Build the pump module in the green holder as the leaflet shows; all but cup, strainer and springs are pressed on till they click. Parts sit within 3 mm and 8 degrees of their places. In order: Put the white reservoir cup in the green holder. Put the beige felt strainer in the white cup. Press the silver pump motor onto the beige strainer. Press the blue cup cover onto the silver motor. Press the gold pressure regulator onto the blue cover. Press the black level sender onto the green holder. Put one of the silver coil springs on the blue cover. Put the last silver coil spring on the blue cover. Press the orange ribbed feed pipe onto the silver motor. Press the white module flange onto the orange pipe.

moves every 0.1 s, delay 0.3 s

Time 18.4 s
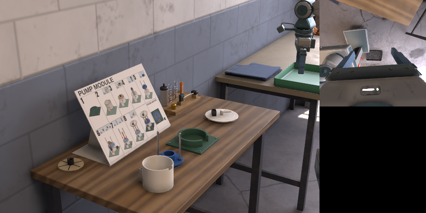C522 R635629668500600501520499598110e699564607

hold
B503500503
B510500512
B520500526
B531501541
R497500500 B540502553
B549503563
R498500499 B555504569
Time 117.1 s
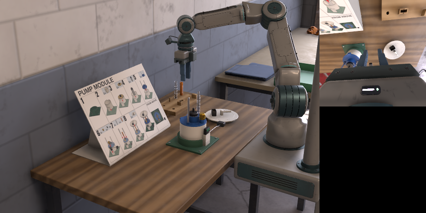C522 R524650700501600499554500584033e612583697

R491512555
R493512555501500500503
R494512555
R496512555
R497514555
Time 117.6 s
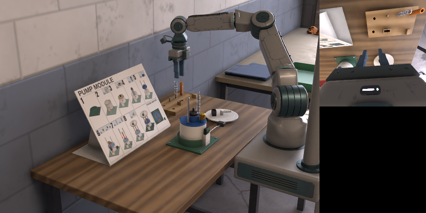C522 R519656728500600499555501584033e604594705

R498518553
R498524547501500501500
R498530538501500501503
R499533524
R499533511
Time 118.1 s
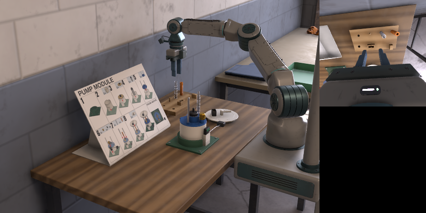C522 R517663755500600499555501583036e592608710

R499527503
R500519500
R500510500
hold
hold
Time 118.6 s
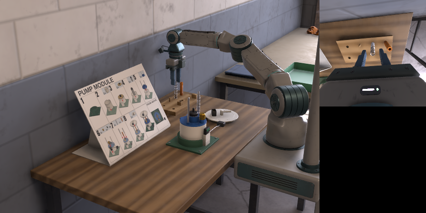C522 R516678766500600499555501583039e586620713

hold
hold
R500499500500500500461
hold
hold
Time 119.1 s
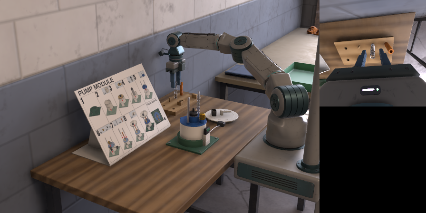C522 R516681766500600500555500583039e587621713

hold
R500499499
R500493499
R500486500
R500479499
R500475496
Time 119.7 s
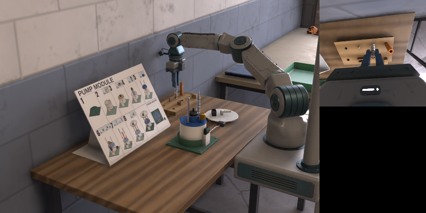C522 R516681766500600500555500583014e587621713

R500474484
R499476471
R499478457
R499477449
R500478445
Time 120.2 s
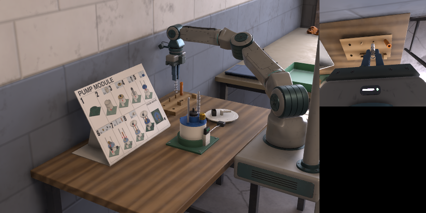C522 R516671764500600500555500583014e588616712

R499478444
R499480444
R499480443499499499500
R499480443
R499479443
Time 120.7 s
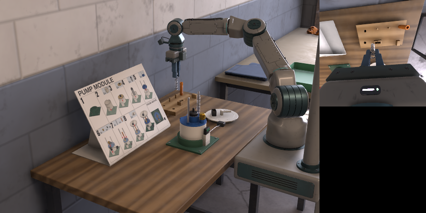C522 R516660739499600501555500583014e599600708

R499480443
R500480443e506480484
R501480443e504481484
R501480444
R502480443
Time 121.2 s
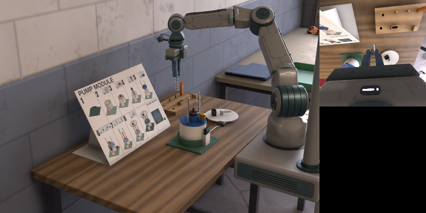C522 R516650711500600501554499584014e603587700

R503481443
R504481443
R506482443e502483480
R508482443e503484480
R511483445e504484479
